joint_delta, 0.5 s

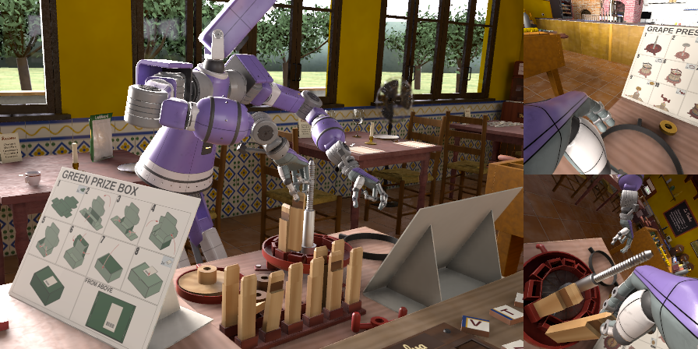R joints 107 59 -98 110 98 -41 -52, 485 -138 248, 34 -1 -94, 1 100 0, 2, tips 15 36 124, 25 53 126, 6 54 125, -10 34 65. L joints 66 74 -80 107 14 -28 120, 502 299 133, 29 -50 -82, -87 -50 0, 68, tips 15 -5 125, 24 -88 125, 6 -88 125, -10 -41 65. Torso joints 475. Base. Camera 1192 -1328 616, -56 80 -22, 82 58 3

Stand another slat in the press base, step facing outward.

R469468526467586463349498t506540477i493478488m498481489r500500500 L500500500500500500500501t500500500i500500500m500499500r500500500 B500500500
